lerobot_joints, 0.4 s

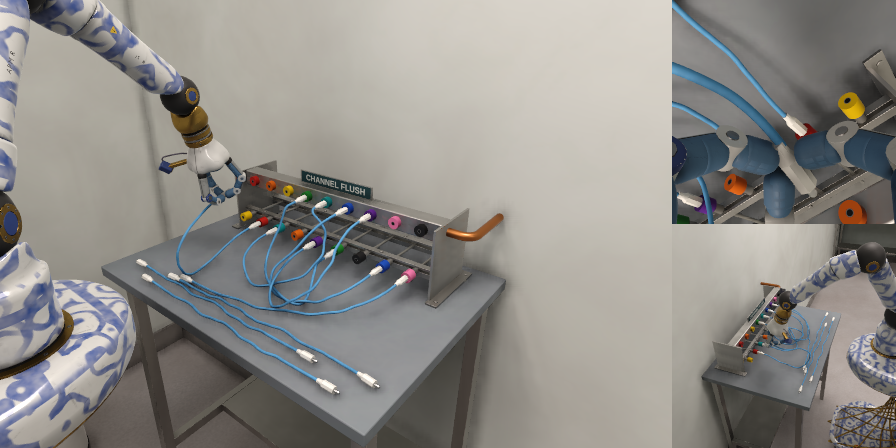R joints -46 32 -31 105 17 31 -12, 558 168 137, 32 0 -95, 89 35 29, 10, tips 0 -12 131, 14 8 133, -11 3 131. Torso joints 552. Base. Camera -45 -648 511, 71 58 -41, 63 -78 0
{"j1.pos": -46.0, "j2.pos": 31.6, "j3.pos": -30.9, "j4.pos": 105.1, "j5.pos": 17.3, "j6.pos": 30.8, "j7.pos": -12.4, "grip.pos": 7, "thumb_x.pos": 0.0, "thumb_y.pos": -11.7, "thumb_z.pos": 130.9, "index_x.pos": 13.5, "index_y.pos": 7.5, "index_z.pos": 132.7, "middle_x.pos": -11.0, "middle_y.pos": 3.1, "middle_z.pos": 130.8, "t1.pos": 551.9, "forward.pos": 0.0, "left.pos": 0.0, "turn_left.pos": 0.0}

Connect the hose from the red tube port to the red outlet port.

{"j1.pos": -40.6, "j2.pos": 43.2, "j3.pos": -26.2, "j4.pos": 87.4, "j5.pos": 16.4, "j6.pos": 33.9, "j7.pos": -17.4, "grip.pos": 0, "thumb_x.pos": 0.0, "thumb_y.pos": -8.5, "thumb_z.pos": 129.0, "index_x.pos": 4.1, "index_y.pos": 2.5, "index_z.pos": 126.9, "middle_x.pos": -4.6, "middle_y.pos": 2.1, "middle_z.pos": 127.1, "t1.pos": 551.9, "forward.pos": 0.1, "left.pos": 0.0, "turn_left.pos": 0.0}
